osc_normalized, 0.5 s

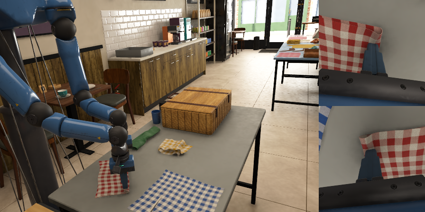R 561 -34 814, 0 0 -100, -79 -62 0, 0. L 448 109 814, 1 0 -100, 79 62 0, 0. Base. Camera 1138 -663 1451, -49 80 -34, 87 49 -7

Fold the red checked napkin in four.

[-0.010, -0.002, 0.114, 0.000, 0.001, -0.026, 1.00, 0.002, 0.000, 0.116, 0.000, 0.001, -0.027, 1.00, 0.000, 0.000, 0.000]
